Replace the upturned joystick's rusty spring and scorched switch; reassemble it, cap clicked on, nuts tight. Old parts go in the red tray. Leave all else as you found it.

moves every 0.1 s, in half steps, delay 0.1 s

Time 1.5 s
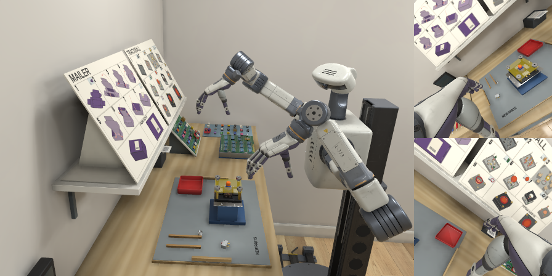C521 R508599586500600500400500508096t515488623i521606624m504606625r487607622l472604602e559581657 L549614480500600500600500492096t515512623i521394624m504394625r487393622l472396602e617624439

hold
R500496500 L500496500
R500488500e500488500 L500488500e500488500
R500474500e500474500 L500474500e502474500
R500462500e500462500 L500460500e500462500
R500450500e501454498 L500452500e496454501
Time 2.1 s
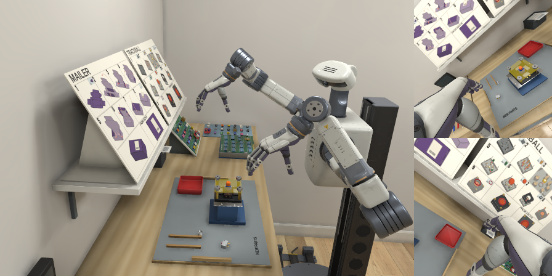C521 R508595586500600500400500508096t515488623i521606624m504606625r487607622l472604602e559579657 L549610480500600500600500492096t515512623i521394624m504394625r487393622l472396602e617621439

R500448500e501452498 L500448500e496452501
R500452500e502454500 L500452500e496454501
R500458500e500458500 L500458500e500458500
R500460500e500460500 L500460500e502460500
R500460500e500460500 L500460500e500460500
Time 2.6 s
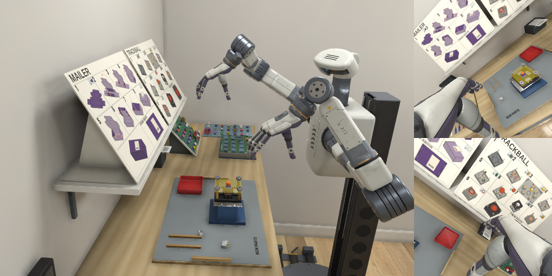C521 R508583586500600500400500508096t515488623i521606624m504606625r487607622l472604602e559567657 L549599480500600500600500492096t515512623i521394624m504394625r487393622l472396602e616609439

R500460500e500460500 L500462500e500460500
R500460500e500460500 L500460500e500460500
R500460500e500460500 L500460500e500460500
R500460500e500460500 L500460500e500460500
R500462500e499462502 L500462500e502462500
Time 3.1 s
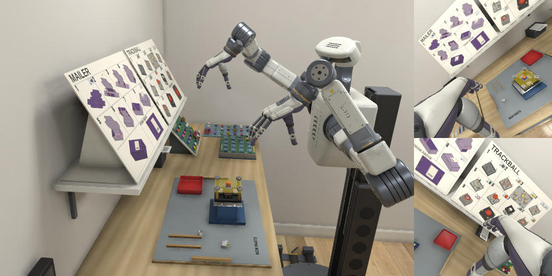C521 R508572586500600500400500508096t515488623i521606624m504606625r487607622l472604602e559556656 L549587480500600500600500492096t515512623i521394624m504394625r487393622l472396602e616598439

R500460500e499458502 L500460500e502460500
R500458500e500456502 L500456500e502456500
R500460500e500458502 L500460500e502458500
R500470500e499464504 L500470500e506464501
R500482500e499476504 L500482500e506478501
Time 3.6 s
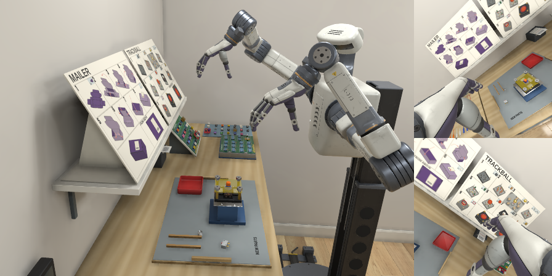C521 R508561586500600500400500508096t515488623i521606624m504606625r487607622l472604602e559545657 L549576480500600500600500492096t515512623i521394624m504394625r487393622l472396602e616587439

Re499492502
hold
hold
hold
hold
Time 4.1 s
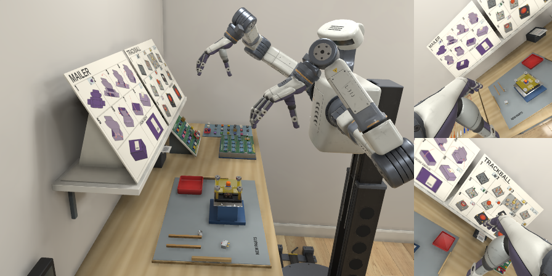C521 R508560586500600500400500508096t515488623i521606624m504606625r487607622l472604602e559542657 L549575480500600500600500492096t515512623i521394624m504394625r487393622l472396602e617585439

hold
B500506500
B500518500
B500532500
B500543500
B499553500
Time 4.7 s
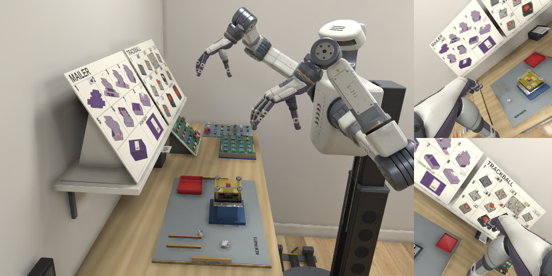C521 R508560578500600499400500508096t515488623i521606624m504606625r487607622l472604602e558542650 L548574472500600499600500492096t515512623i521394624m504394625r487393622l472396602e616585432

B499559500
B500562500
B500560500
B500557500
B500550500
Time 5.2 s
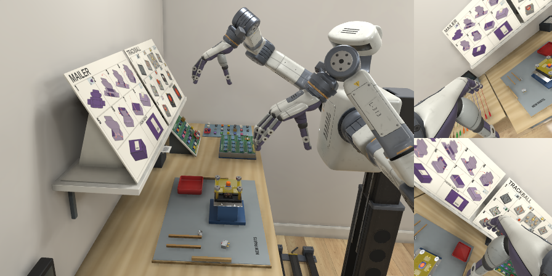C521 R505560543500600500400500508096t515488623i521606624m504606625r487607622l472604602e556542618 L546575438500600500600500492096t515512623i521394624m504394625r487393622l472396602e614585400

B499541500
B499530500
B501516500
hold
hold
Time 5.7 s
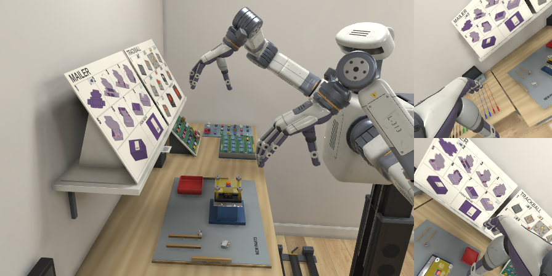C521 R504559525500600501400500508096t515488623i521606624m504606625r487607622l472604602e554542598 L545575420500600501600500492096t515512623i521394624m504394625r487393622l472396602e613585380

hold
hold
hold
hold
hold
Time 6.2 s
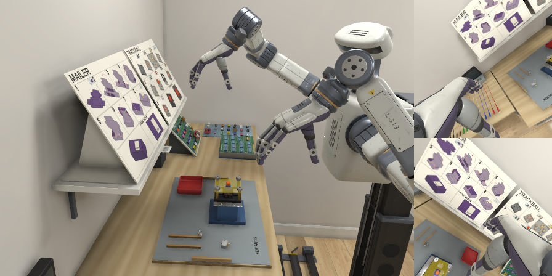C521 R504560527500600500400500508096t515488623i521606624m504606625r487607622l472604602e554542599 L545575421500600500600500492096t515512623i521394624m504394625r487393622l472396602e613585380

hold
hold
hold
hold
Lr500501500
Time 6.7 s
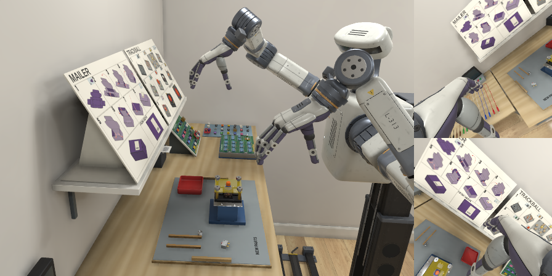C521 R504560527500600500400500508096t515488623i521606624m504606625r487607622l472604602e554542598 L545575421500600500600500492096t515512623i521394624m504394625r487393622l472396602e613585380

Li501500500m501500500r500518501l500505503
Li502500500r501547490l503533506
Li502500500m502500500r502561461l507560489
Lr502542450l507555459
Lr501515459l502527455
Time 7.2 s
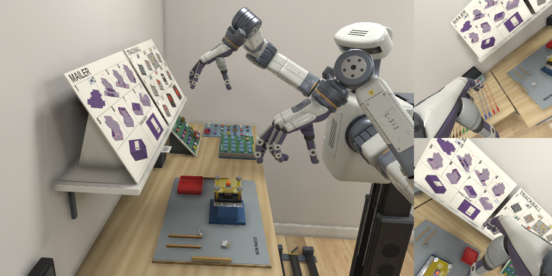C521 R504560527500600500400500508096t515488623i521606624m504606625r487607622l472604602e554542598 L545575421500600500600500492096t515512623i523395624m506394625r489454596l477448600e613585380

Lr501502482l501504474
Ll500499491
Lr500500498l501500496
Rr500499500 Ll500499497
Ri501500500m501500500r500482501l500495503 Lr500500499
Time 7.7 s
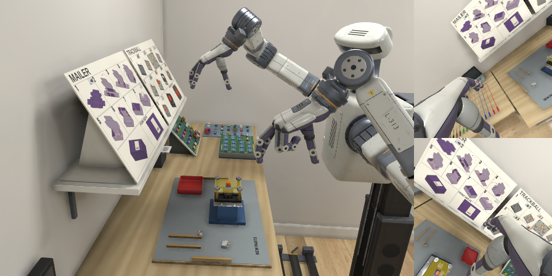C521 R504560527500600500400500508096t515488623i521606624m504606625r487607622l472604602e554542598 L545575421500600500600500492096t515512623i523394624m506394625r490460567l479461561e613585380

Ri502500500r501452490l503467506 Ll500500499
Ri502500500m502500500r502439461l507440489
Rr502459450l507445459
Rr501485460l502473455
Rr501498482l500497473
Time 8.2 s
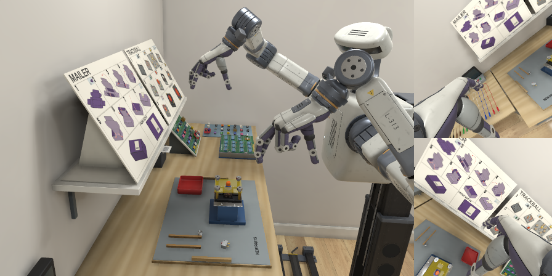C521 R504560527500600500400500508096t515488623i523605624m506606625r489541578l479538578e554542598 L545575421500600500600500492096t515512623i523394624m506394625r490460566l478461559e613585380

Rl500500493
Rr500500498l501500498
Rr500500498l501500498
Rl500501497
Rl500500498e500500500 Le492506500
hold
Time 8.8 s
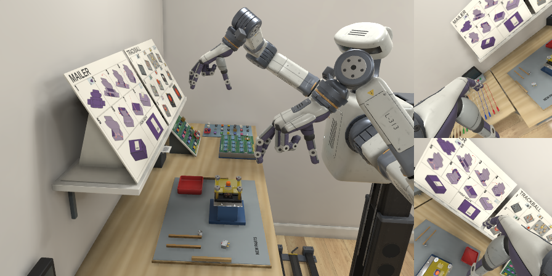C521 R504560527500600500400500508096t515488623i523606624m506606625r490540566l478539560e554542598 L545575421500600500600500492096t515512623i523394624m506394625r490460566l478461559e613585380

hold
Re500500500 Le492506500
hold
hold
Re500500500 Le492506500
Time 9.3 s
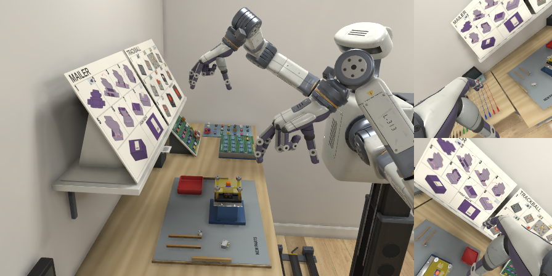C521 R504560527500600500400500508096t515488623i523606624m506606625r490540566l478539560e554542598 L545575421500600500600500492096t515512623i523394624m506394625r490460566l478461559e611586380

hold
Le490508502
hold
L499502504500504502500t500492501i500511501m500508500e488510503
L496514517501516506500t500488501i500515501m500512500e494528501
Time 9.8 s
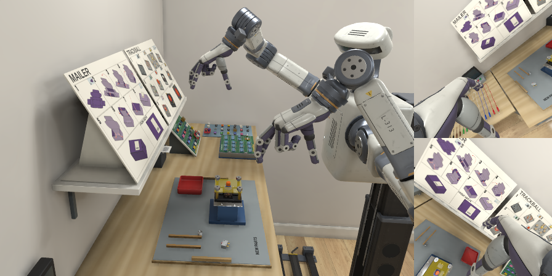C521 R504560527500600500400500508096t515488623i523606624m506606625r490540566l478539560e554542598 L545575421500600500600500492096t515512623i523395625m506394625r490460566l478461559e609588381

L493526531501528512500t500486501i501513500m500512500
L489542546503534514500t500488500i501511500m500512500
L483550558503536514500t500488500i500512500m500512500
L481558566505536513500t500487500i500512500m500512500
L480562571505534513500t500488500i500512500m500512500
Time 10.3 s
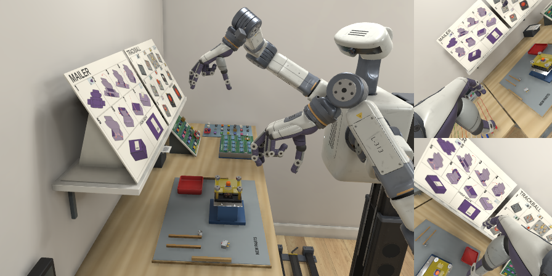C521 R504560527500600500400500508096t515488623i523606624m506606625r490540566l478539560e554542598 L541584433490599503593511466059t515491624i524419625m506415625r490460566l478461559e608598382

L479564573507534513500t500490500i500511500m500512500
L478562571509534512500t500491500i500505500m500511500
L478562569509534512500t500496500i500504500m500505500
L478564571509536512500t500497500m500503500e510526506
L478564571509536510500e505516503
